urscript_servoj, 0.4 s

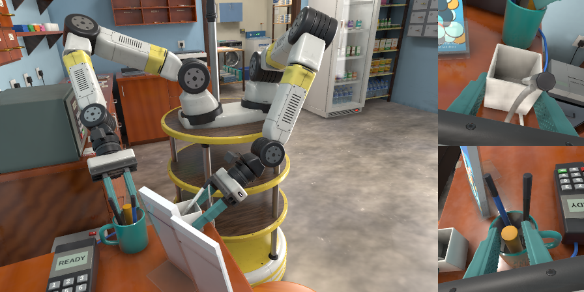R joints -82 -54 -119 122 33 -1 70, 545 -451 877, 76 15 -64, 20 -98 0, 32. L joints -10 65 18 103 100 29 13, 548 -293 809, 6 -85 -53, -100 -8 0, 62. Camera 1155 -403 1270, -88 27 -40, 32 95 -5
servoj([-1.4303, -0.9366, -2.0828, 2.1250, 0.5676, -0.0241, 1.2139]) # right
rq_move(181) # right
servoj([-0.1686, 1.1296, 0.3182, 1.7919, 1.7442, 0.5147, 0.2205]) # left
rq_move(112) # left

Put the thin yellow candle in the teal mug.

servoj([-1.4114, -0.8811, -2.0665, 2.1385, 0.5892, 0.0073, 1.2310]) # right
servoj([-0.1691, 1.1316, 0.3180, 1.7895, 1.7418, 0.5139, 0.2234]) # left
rq_move(56) # left
